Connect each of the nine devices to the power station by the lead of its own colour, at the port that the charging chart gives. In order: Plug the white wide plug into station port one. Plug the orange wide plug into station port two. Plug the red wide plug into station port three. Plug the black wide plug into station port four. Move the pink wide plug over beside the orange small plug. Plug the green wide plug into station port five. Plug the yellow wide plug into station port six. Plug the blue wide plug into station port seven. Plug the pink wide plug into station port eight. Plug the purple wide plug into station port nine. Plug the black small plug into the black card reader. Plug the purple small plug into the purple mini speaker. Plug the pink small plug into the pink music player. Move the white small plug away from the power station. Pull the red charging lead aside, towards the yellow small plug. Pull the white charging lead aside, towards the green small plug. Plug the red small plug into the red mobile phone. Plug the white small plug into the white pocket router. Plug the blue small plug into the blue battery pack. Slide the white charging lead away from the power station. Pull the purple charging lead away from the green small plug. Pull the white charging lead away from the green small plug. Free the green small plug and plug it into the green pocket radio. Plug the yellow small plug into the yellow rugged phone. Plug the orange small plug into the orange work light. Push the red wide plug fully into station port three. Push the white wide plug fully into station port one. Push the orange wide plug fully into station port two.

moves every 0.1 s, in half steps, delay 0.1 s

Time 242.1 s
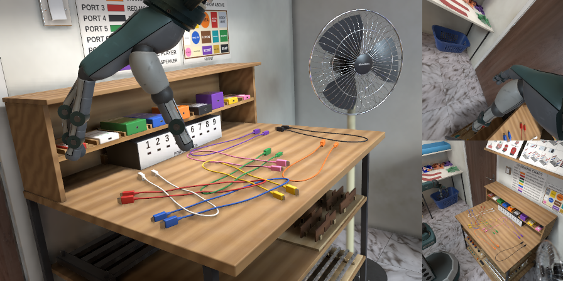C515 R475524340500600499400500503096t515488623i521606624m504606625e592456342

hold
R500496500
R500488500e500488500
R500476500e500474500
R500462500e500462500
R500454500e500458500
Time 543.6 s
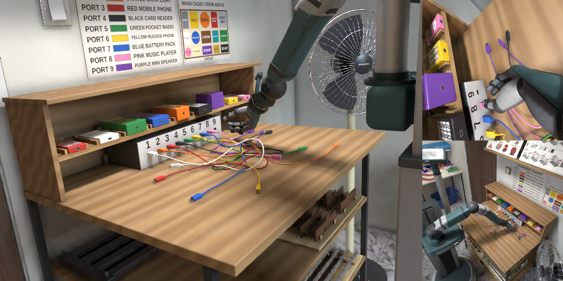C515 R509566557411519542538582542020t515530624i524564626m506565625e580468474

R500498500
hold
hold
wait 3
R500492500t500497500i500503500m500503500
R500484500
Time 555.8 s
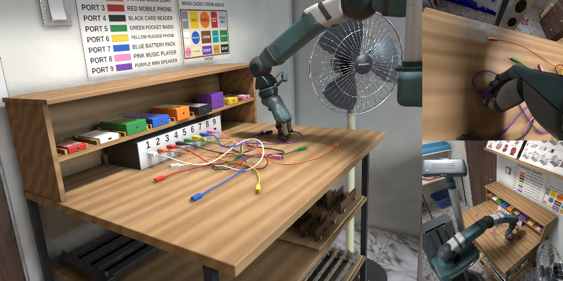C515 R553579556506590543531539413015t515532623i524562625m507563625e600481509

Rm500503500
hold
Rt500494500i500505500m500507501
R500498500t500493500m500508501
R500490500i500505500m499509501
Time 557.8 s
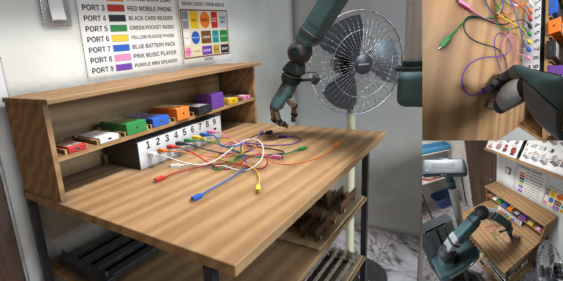C515 R560569556531589533405531503016t515531624i524562625m506562625e615446503

R514496501494574552500
R516498502491570555500
R518498502491566557500
R520502503488564561500
R520504501487562565500
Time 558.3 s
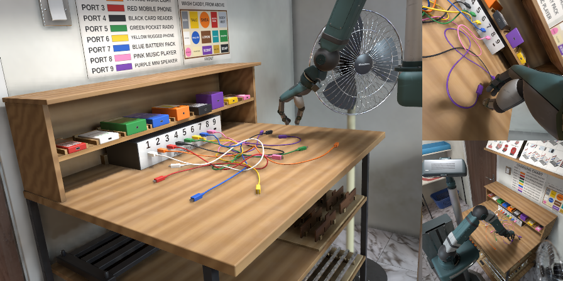C515 R562569556502599517417492556016t515531624i524562625m506563625e619443503

R520506501484558568500
R520508501484554570500
R520510501481550572500
R521514499480544575500
R521518499480540577500
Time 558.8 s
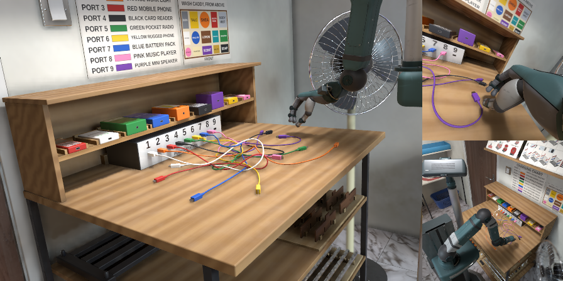C515 R566570556443581513475467591016t515531624i524562625m506563625e618452511

R518520500481532572500
R514518501485522556500
R510512500489512537500
R504506499496506518500
hold
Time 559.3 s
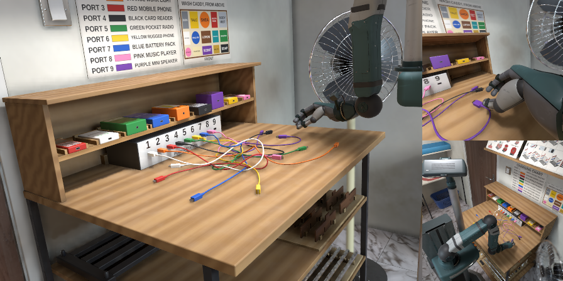C515 R568572555417553518504474597016t515531624i524562625m506563625e614466517

hold
hold
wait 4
R500486500
R500472500
R500464500
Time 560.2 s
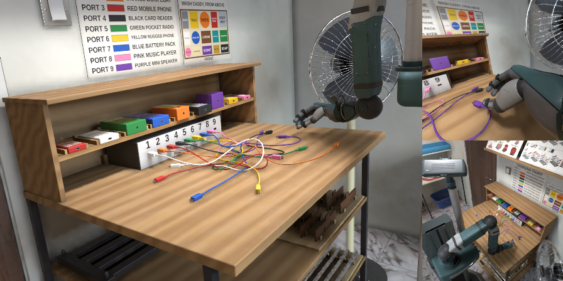C515 R568571556417553518504474597016t515531624i524562625m506563625e614465517

R500466500
R500478500
hold
hold
hold
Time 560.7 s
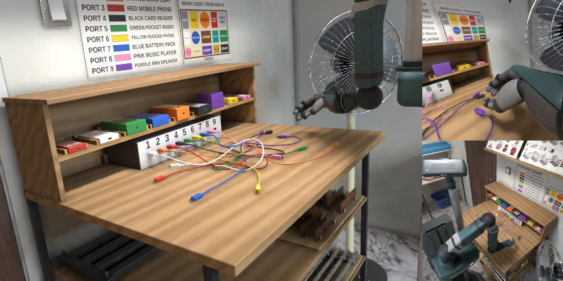C515 R568565556417553518504474597016t515531624i524562625m506563625e616459515

B496500500
R500498500 B483500500
B468500500
B458500500
B459500500
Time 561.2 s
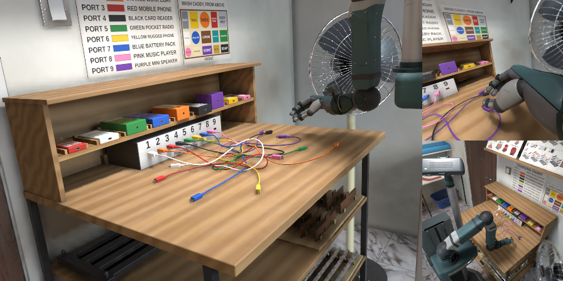C515 R561565547417553518504474596016t515531624i524562625m506563625e609459506

B469500500
B485500500
hold
hold
hold
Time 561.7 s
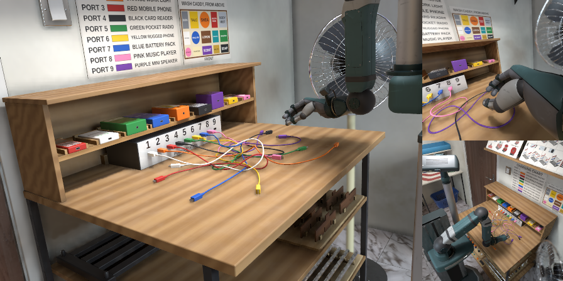C515 R556565541417553518504474597016t515531624i524562625m506563625e604459500

hold
hold
hold
R513506513500504500500
R528514531500508500500
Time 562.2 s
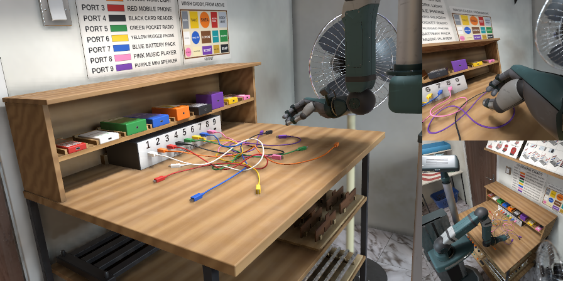C515 R557565541417553519505474596016t515531624i524562625m506563625e605459500

R545524552500514500500
R555530562500516500500
R551528555500516500500
R539520542500512500500
R523510524
